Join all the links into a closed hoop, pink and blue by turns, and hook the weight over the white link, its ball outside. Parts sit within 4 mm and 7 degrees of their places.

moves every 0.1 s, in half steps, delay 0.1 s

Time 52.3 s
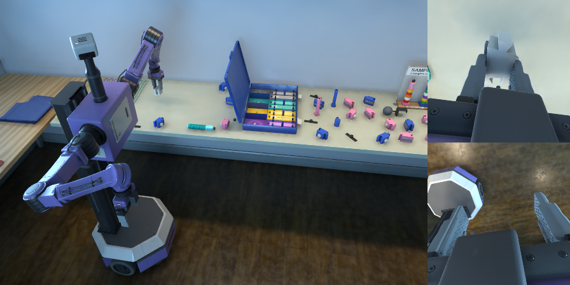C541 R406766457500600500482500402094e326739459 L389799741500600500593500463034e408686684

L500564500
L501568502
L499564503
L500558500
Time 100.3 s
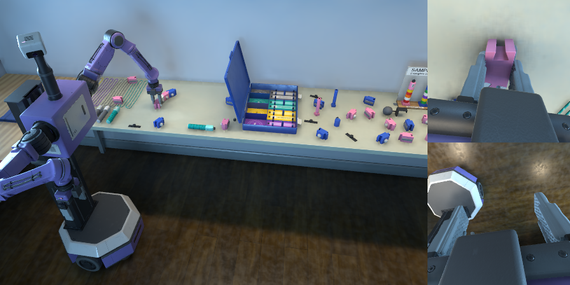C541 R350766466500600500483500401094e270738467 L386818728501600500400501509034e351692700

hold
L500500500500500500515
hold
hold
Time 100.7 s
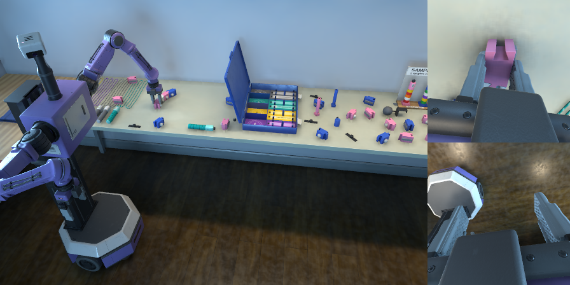C541 R350766466500600500483500401094e270738467 L386818728501600500400500509049e351692700

hold
L502482499
L501450497
L506430467500510500500
L515432419500524500500
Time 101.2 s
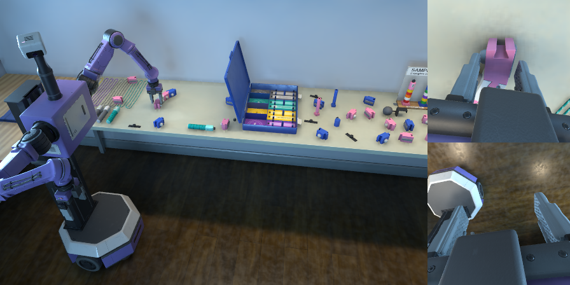C541 R350766467500600500483500401094e270738467 L387814728501600500400501509049e348688697

L522452368500538500500
L528474340501548502500
L529488327499552503500
L530496324499552503500e525478417
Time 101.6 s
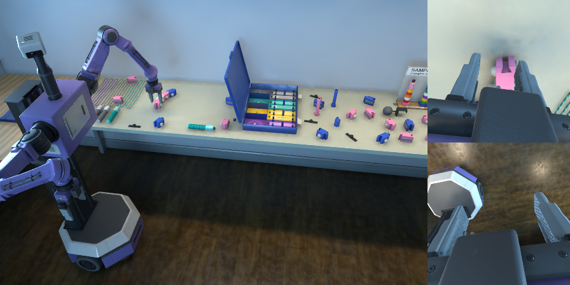C541 R349766466500600500483500401094e270738467 L390806707501600501404500529049e349681685

L527498336498548501500e522484422
L521498360498540501500e520490432
L515500399497530499500
L509500442
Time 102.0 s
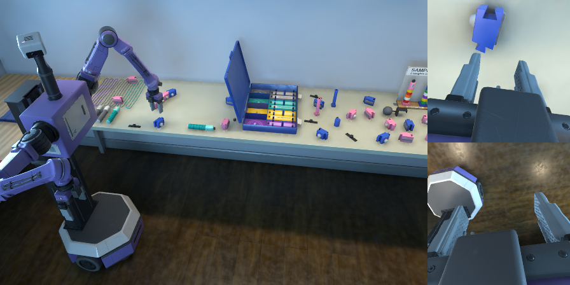C541 R350766466500600500483500401094e270738467 L395805682500600501415499553049e352678673

hold
hold
hold
hold
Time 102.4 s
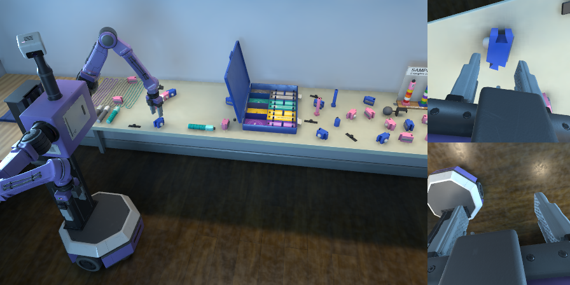C541 R350766466500600500483500401094e270738467 L395805677500600500418500557049e352678672

L501526497
L501552497
L500572500
L501570502
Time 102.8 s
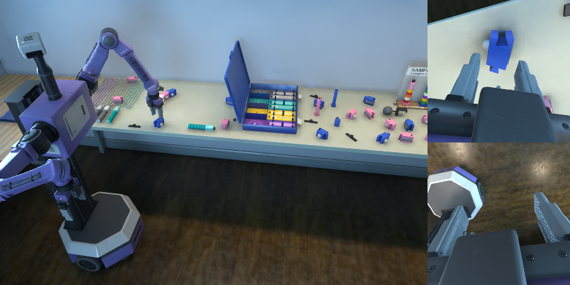C541 R349766466500600500483500401094e270738467 L395810676500600500418500557049e357682673

L500548500
hold
hold
hold
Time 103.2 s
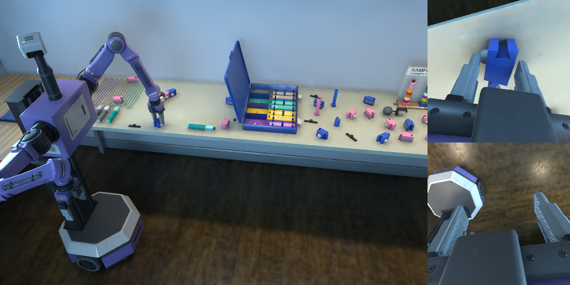C541 R350766466500600500483500401094e270738467 L396818676500600500418500557049e361686673

hold
hold
L501500502500500500460
L500500500501500502460
L500500500501500502460
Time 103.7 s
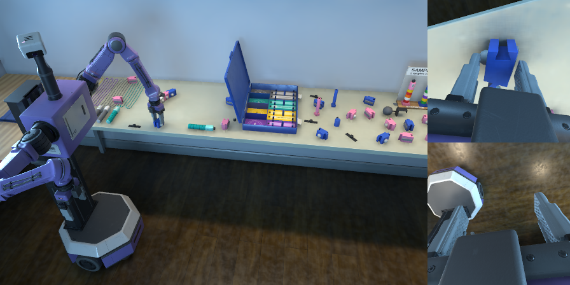C541 R350766466500600500483500401094e270738467 L396818676500600500418501557035e361686673

L500500500500500500490
L500486500500500500490
L500458500500500500490
L497428514500492500500
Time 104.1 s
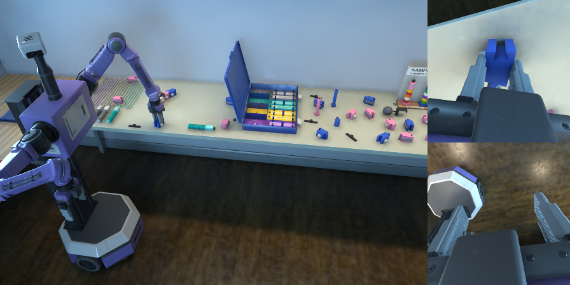C541 R350766466500600500483500401094e270738467 L396817676500600500418500557034e360685673

L493406535500478500500
L484412573500456500500
L478438610500432500500e448472521
L474466638501414502500
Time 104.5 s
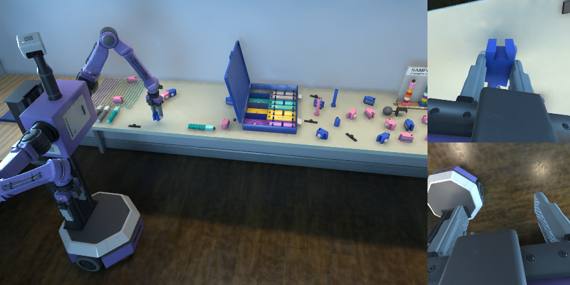C541 R349766466500600500483500401094e270738467 L394803683501600500410501544034e349677675

L472480651501406502500
L474486640501412502500
L477488619502426499500
L482492585502448499500
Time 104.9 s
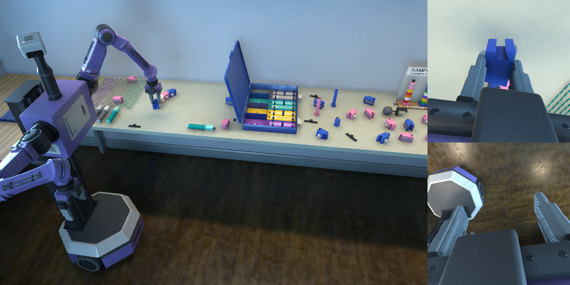C541 R350766466500600500483500401094e270738467 L390799706500600499400500496034e346678681

L492496549502470499500
hold
L500500504
hold
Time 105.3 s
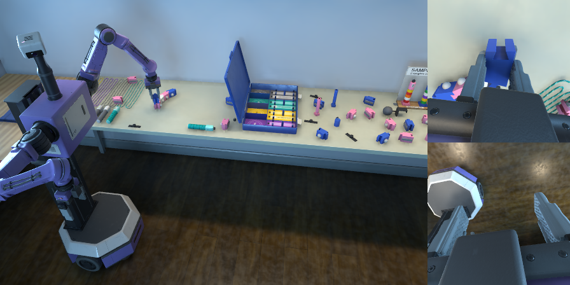C541 R350766466500600500483500401094e270738467 L388799715500600500402500478034e347678683

hold
L497524499
L497546499500498500500
L497556499
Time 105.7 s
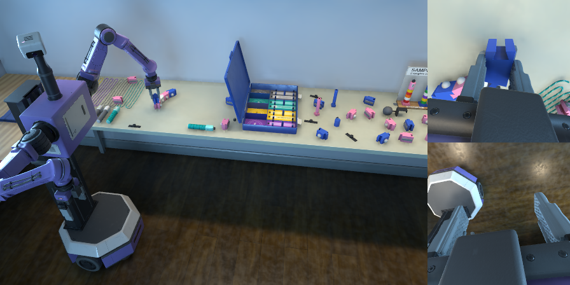C541 R349766466500600500483500401094e270738467 L388800715500600500403500478034e348680684

L500552500
L498548501
L497550499
L497556499
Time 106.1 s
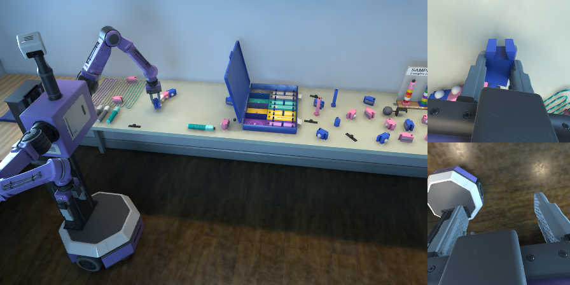C541 R350766466500600500483500401094e270738467 L388809715500600500403500477034e352684687

L500556500
L501542502
hold
hold
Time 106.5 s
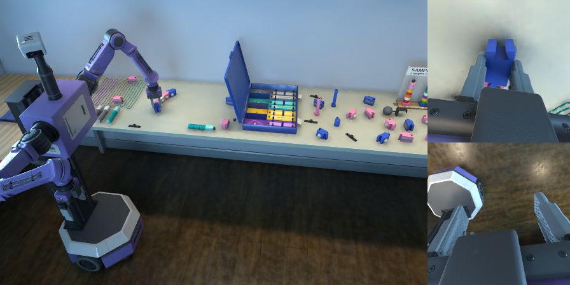C541 R350766466500600500483500401094e270738467 L388817715500600500403500477034e356689690

hold
hold
hold
L500500500500500500515
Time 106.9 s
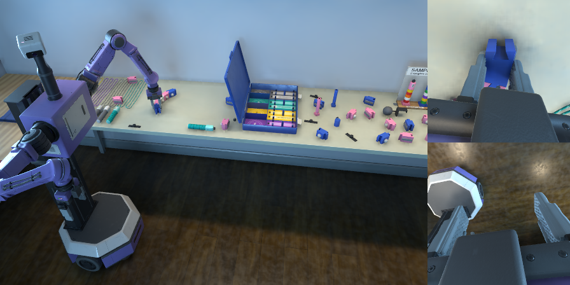C541 R350766466500600500483500401094e270738467 L388818714500600500403500477034e356689690

hold
hold
hold
L500482500
L498450501500498500500e481468475
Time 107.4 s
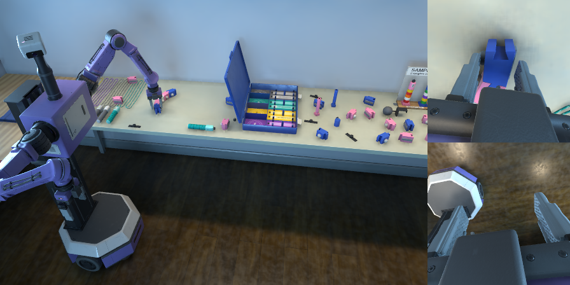C541 R350766466500600500483500401094e270738467 L388818714500600500403500477049e356689690

L490432508500478500500
L473436519500444500500
L458458530500410500500
L448478538500390500500
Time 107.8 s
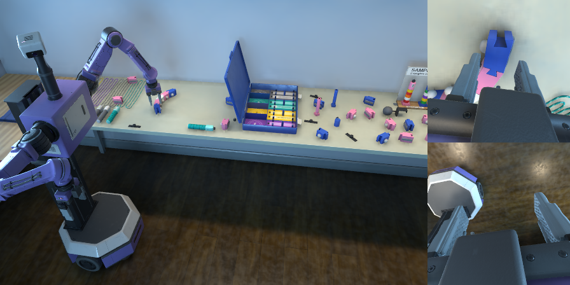C541 R349766466500600500483500401094e270738467 L385808716500600500408500460049e351682685

L444492544500382500500
L442498543498380501500
L440498544500380500500e510504492
L439498542500380500500e511506491
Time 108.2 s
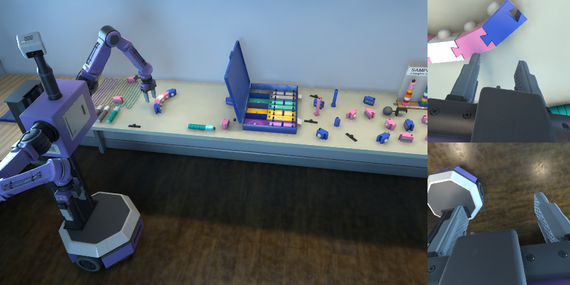C541 R350766466500600500483500401094e270738467 L376807723500600500453500412049e351682683

L437498541500380500500e512508493
L434498540500380500500
L432498540500380500500
L430498539500382500500
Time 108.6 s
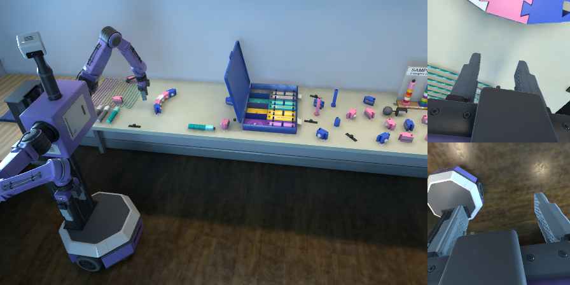C541 R350766466500600500483500401094e270739467 L366806729500600500520500402049e353683683

L429500537500382500500
L427500534500380500500
L427498532500380500500e515516509
L426498530500380500500
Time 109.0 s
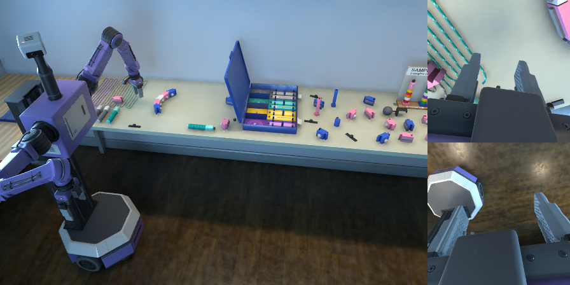C541 R350766466500600500483500401094e270739467 L354806736500600500577500437049e354684685

L425498528500380500500
L424500526500380500500
L424498524500380500500
L424498520500380500500
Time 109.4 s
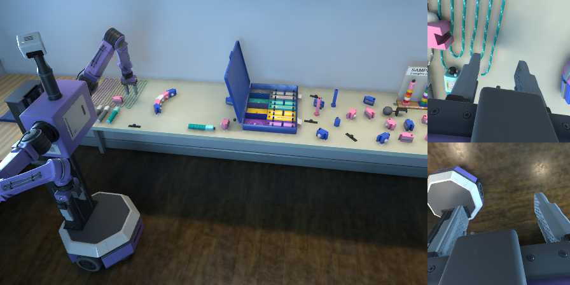C541 R350766466500600500483500401094e270738467 L342806740500600500600500501049e355687688

L423498518500380500500e507520523
L424500515500380500500
L426500515500380500500
L428500514500382500500
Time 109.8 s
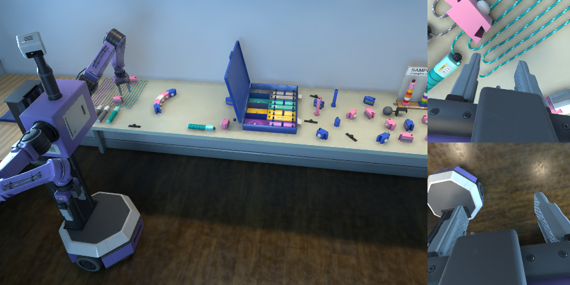C541 R350766466500600500483500401094e270738467 L329806743501600500577500564049e355690692

L434498514500392500500
L444498512501408502500
L462498507501434502500
L478500505501462502500
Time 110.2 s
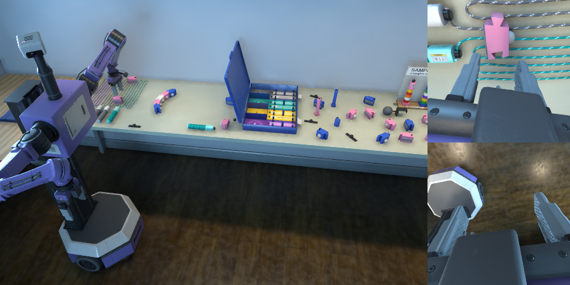C541 R349766466500600500483500401094e270738467 L319805745500600500527500596049e354692696

L492500501500484500500
hold
hold
hold
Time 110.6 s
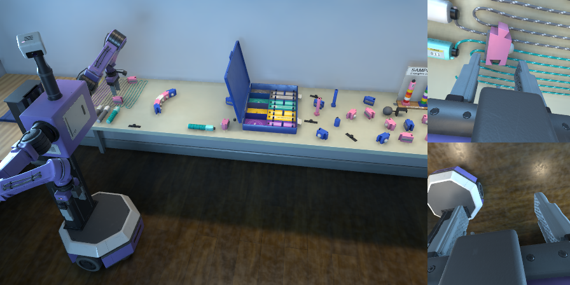C541 R350766466500600500483500401094e270738467 L317805745500600500516500599049e354693697

L502526499e502516514
L501552497
L499570498
L500570500
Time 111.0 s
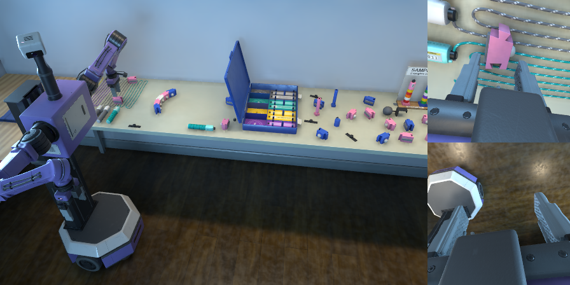C541 R350766466500600500483500401094e270738467 L317812745500600500516500599049e354696701

L500548500
hold
hold
hold
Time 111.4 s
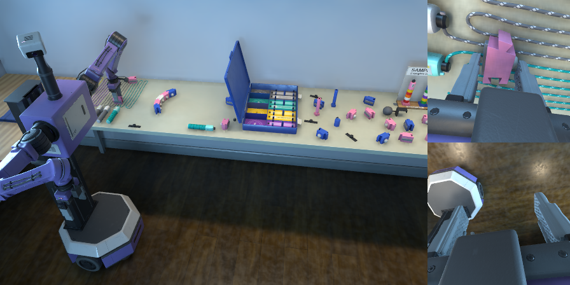C541 R350766466500600500483500401094e270738467 L317818745500600500516500599049e352698704

hold
hold
L500502500500500500460
L500500500500500500460
L500500500500500500460
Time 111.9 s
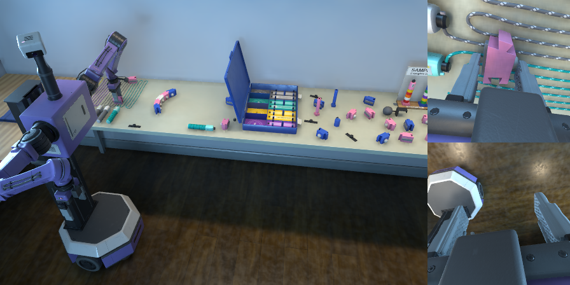C541 R350766466500600500483500401094e270738467 L317818745500600500516500599035e352698704

L500500500500500500490
L500482500500500500490
L500452500500500500490
L517424504500512500500
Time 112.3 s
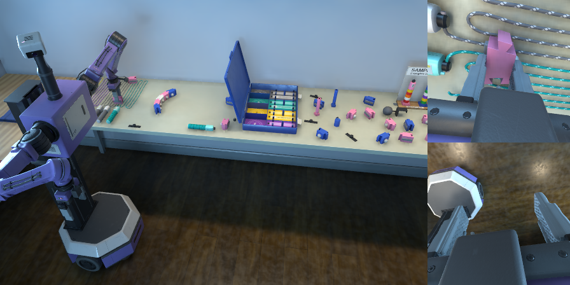C541 R350766467500600500483500401094e270738467 L317815745500600500516500599034e353697703

L544408508500536500500
L581420515498564501500e530470430
L615448523498590501500e531484442
L637476529498606501500e529498458
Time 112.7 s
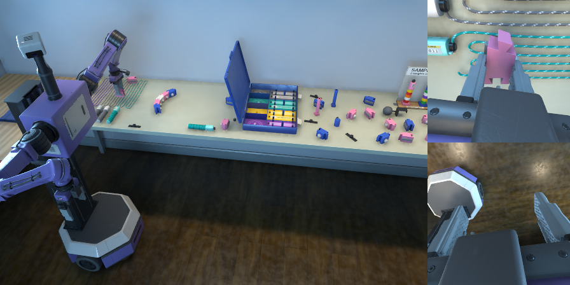C541 R349766466500600500483500401094e270738467 L328802747500600500544500590034e357692692

L646492532500614500500e522504474
L651496532500616500500e517508484
L651494532499618498500e517512493
L653494531499618498500
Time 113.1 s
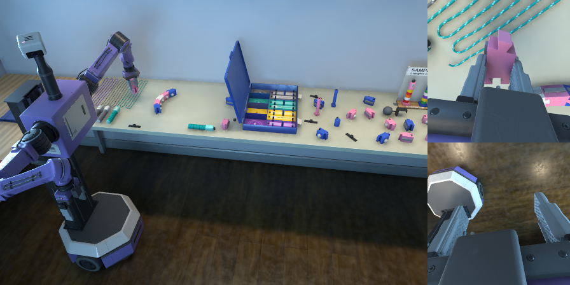C541 R350766466500600500483500401094e270738467 L352801753499600500590501544034e361693688

L652494529499618498500
L652496529501618497500
L651494532501618497500
L651494532501618497500e514544529
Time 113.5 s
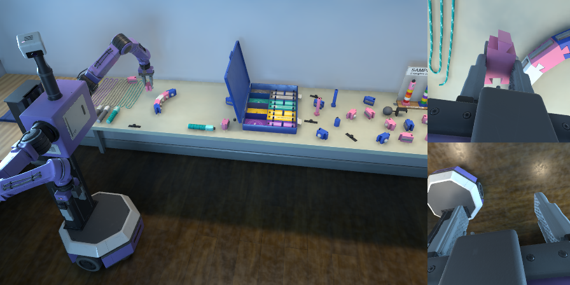C541 R350766466500600500483500401094e270738467 L377800758500600499597500477034e363697691

L651492532500616500500
L650494530500616500500
L648496531500616500500
L634496528501606497500
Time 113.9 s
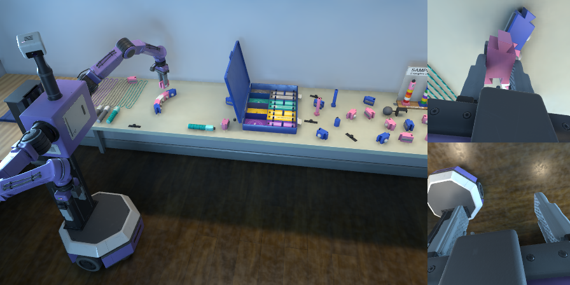C541 R350766466500600500483500401094e270738467 L402799763499600499561500421034e365708697

L612496526501588497500
L577496519501562497500
L541496511501534497500
L517498506
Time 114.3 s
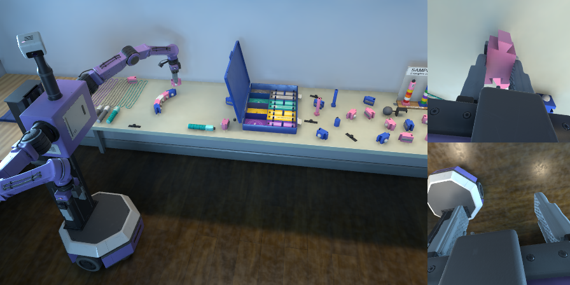C541 R350766466500600500483500401094e270738467 L417799766500600500524500403034e366721704

hold
hold
hold
L499524503
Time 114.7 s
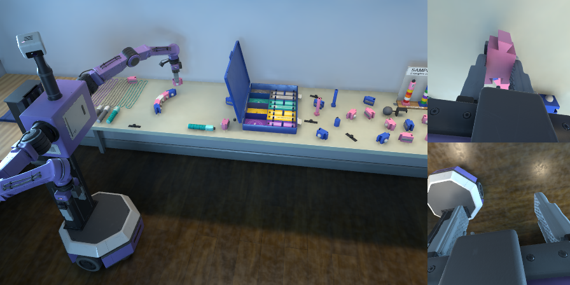C541 R350766466500600500483500401094e270738467 L418799767500600500522500403034e366722704

L498544505
L498556505
L499552503
L500550500
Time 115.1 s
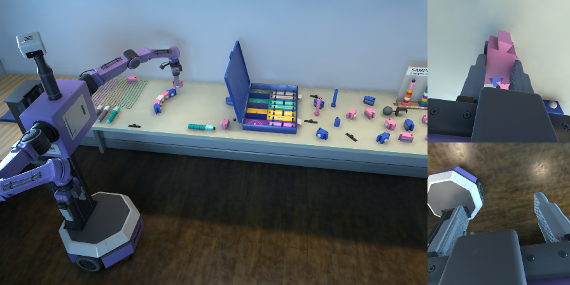C541 R350766466500600500483500401094e270738467 L418806767500600500523500403034e366727705

L499550498
L498554501
L500554500
L498542501
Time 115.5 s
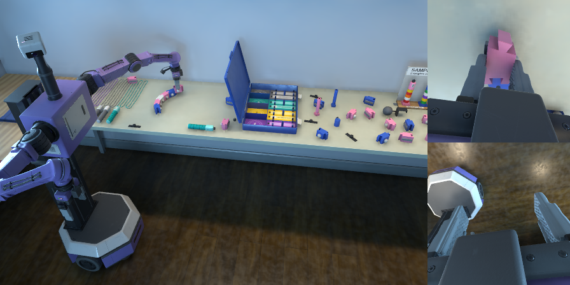C541 R350766466500600500483500401094e270738467 L417815767500600500523500403034e366734706

hold
hold
hold
L500500500
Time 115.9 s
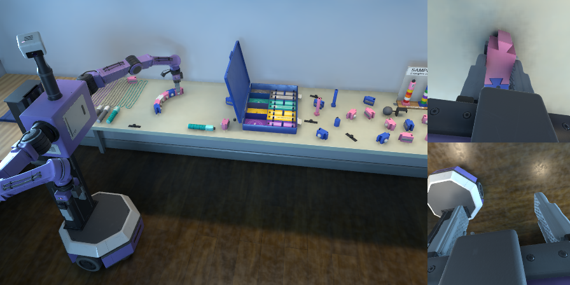C541 R350766466500600500483500401094e270738467 L417818767500600500523500403034e366736706

hold
hold
L500500500500500500515
hold
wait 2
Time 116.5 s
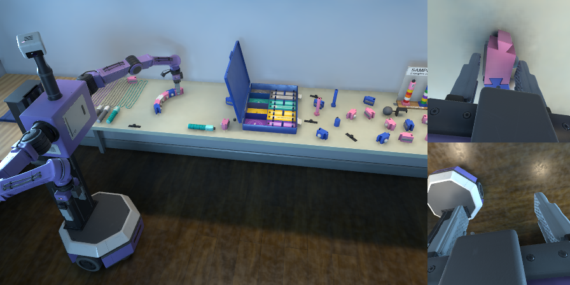C541 R350766466500600500483500401094e270738467 L417818767500600500523500403049e366736706

L500482500
L501452497
L505436470e516420470
L509438425e527386438
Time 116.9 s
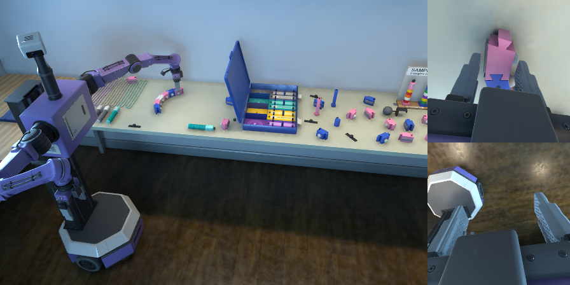C541 R350766467500600500483500401094e270738467 L418813766500600500523500403049e367730705

L510454380e535374410
L510470349
L509484335
L510494328
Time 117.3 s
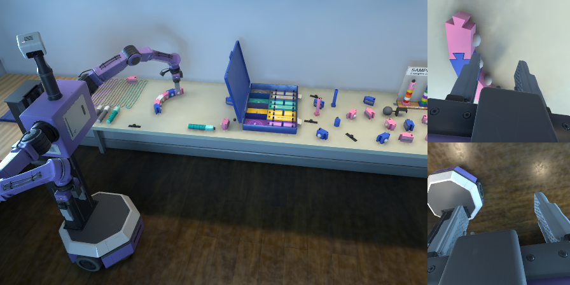C541 R350766466500600500483500402094e270738467 L420807744501600500523500403049e372710689

L512498325
L513500324e508448385
L513500322e503458384
L513500322e498466387
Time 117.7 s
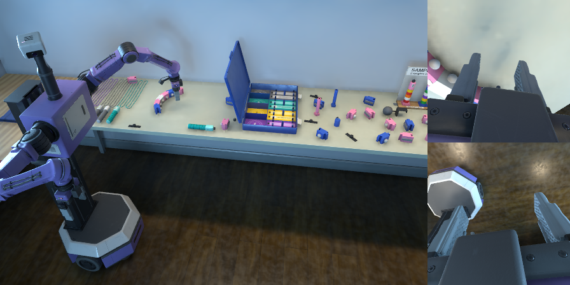C541 R350766466500600500483500401094e270738467 L422806716501600501523501403049e373700670

L513500322e493472391
L513500322e487478393
L513500324e483486395
L513500324e480492398
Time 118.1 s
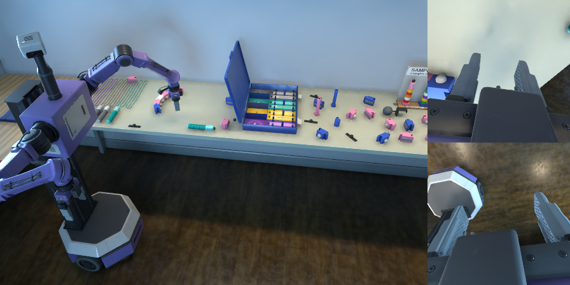C541 R350766466500600500483500401094e270738467 L425806687501600501523501403049e371696652

L513500324e478498401
L513500322e475500411
L512500325e476496436
L512500327498500501500e481494463
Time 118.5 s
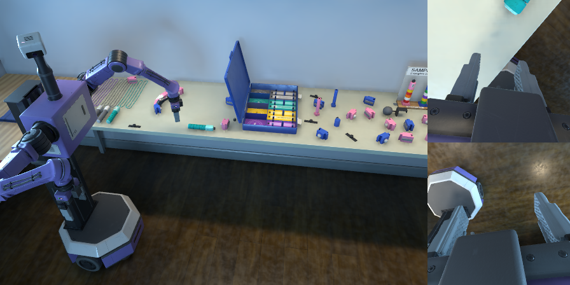C541 R350766466500600500483500401094e270739467 L427806658500600501523501403049e368695637

L512498342e489494483
L511498366e495498493
L508498402e499500498
L505498444
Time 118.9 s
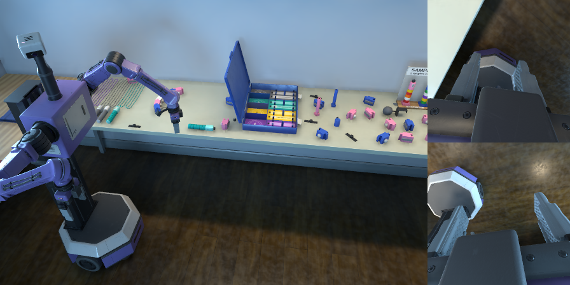C541 R350766466500600500483500401094e270739467 L429805635500600501523501403049e366695634

hold
hold
L500500500
hold
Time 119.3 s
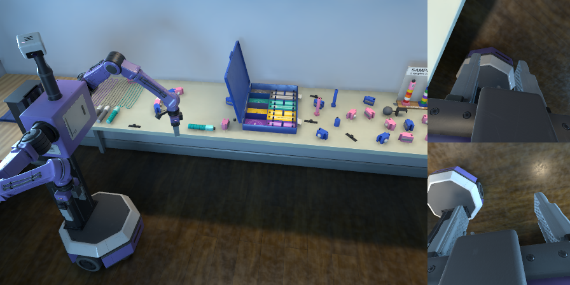C541 R350766466500600500483500401094e270739467 L429805632500600500523500403049e366695634

hold
B501500500
B505500500
B510500500
B514500500
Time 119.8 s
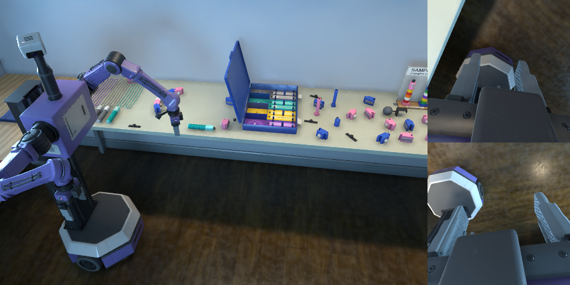C541 R350766466500600500483500401094e272739466 L430805632500600500523500403049e368695634

B518500500
B522500501
B527500501
B531500501
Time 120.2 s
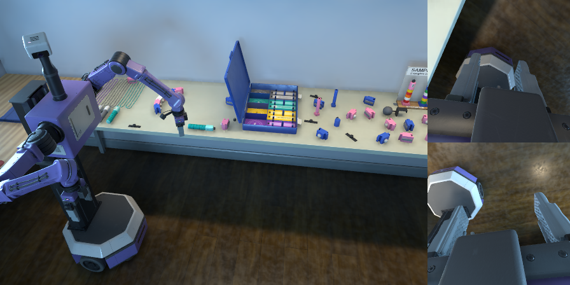C541 R359766465500600500483500401094e281739465 L438805631500600500523500403049e377695632

B534500501
B538500501
B542500501
B546500500
